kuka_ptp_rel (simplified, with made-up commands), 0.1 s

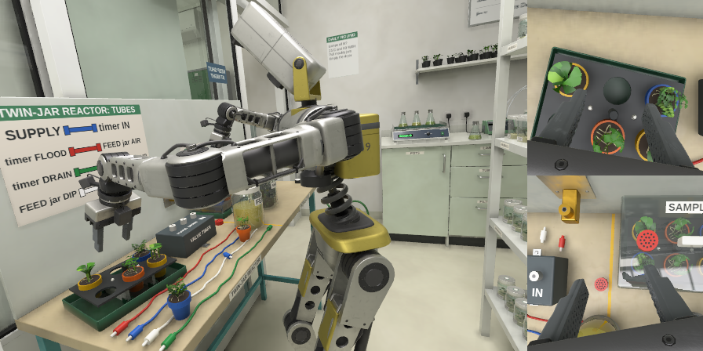R joints 95 95 -74 135 -96 90 54, 347 -373 246, 41 -11 -91, -26 -97 0, 59. L joints 84 27 -84 78 -101 68 11, 588 74 142, 32 -26 -91, -65 -76 -1, 59. Torso joints 439. Base. Camera 268 776 408, -10 -97 -21, -99 13 -10

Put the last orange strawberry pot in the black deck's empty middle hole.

L: PTP_REL {A1 -0.14, A2 0.74, A3 -0.21, A4 5.01, A5 -1.02, A6 0.24, A7 2.53}
